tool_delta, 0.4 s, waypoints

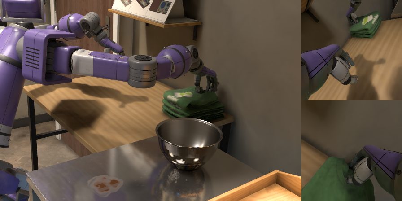R 253 540 1514, 12 99 9, 79 -15 60, 30, tips 15 24 124, 21 69 125, 4 69 125, -13 68 122. L -138 491 1628, 0 100 0, -100 0 -4, 31, tips 15 -24 125, 21 -70 125, 4 -70 125, -12 -70 121. Base. Camera 628, 2 36 93, 100 -5 0

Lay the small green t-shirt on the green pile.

R500502500503500500485t501512499i500495499m500496499r500495500 L500501500500500500501t500500500i500500500m500501500r500501500 B500500500
